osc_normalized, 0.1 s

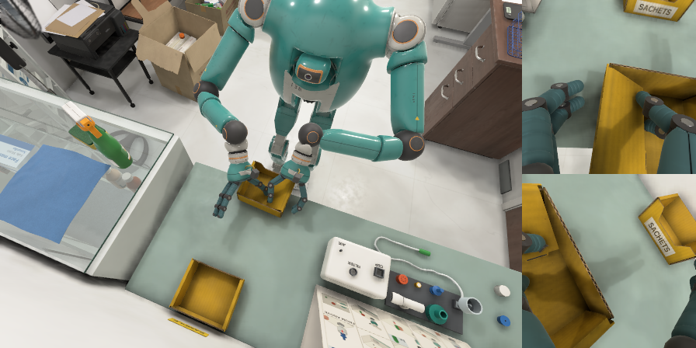R 618 -83 904, 68 34 -65, 71 -52 47, 126, tips 0 -100 127, 12 101 130, -12 102 129. L 567 30 895, 73 -9 -68, -3 -99 10, 66, tips 0 43 146, 12 -39 147, -12 -40 147. Base. Camera 847 41 1651, -42 -13 -90, -31 95 1

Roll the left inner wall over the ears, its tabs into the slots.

[0.000, 0.000, 0.000, 0.000, 0.000, 0.000, -1.00, 0.000, 0.000, 0.000, 0.000, 0.000, 0.000, 0.000, 0.000, 0.000, 0.010, -0.002, -0.009, 0.030, -0.008, -0.030, 0.02, 0.000, 0.000, 0.000, 0.000, 0.007, 0.000, 0.000, 0.007, 0.000, 0.000, 0.000, 0.000]
